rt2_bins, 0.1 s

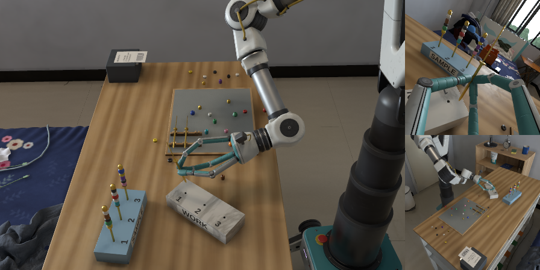R 561 38 912, 96 9 -27, 9 -100 -3, 2, tips 0 -8 200, 5 5 199, -5 5 199. Base. Camera 552 836 1729, -4 -75 -66, -100 9 -4

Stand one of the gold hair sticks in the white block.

0 129 132 127 128 127 129 255 128 128 128 128 128 128 128 128 128 128 128 128
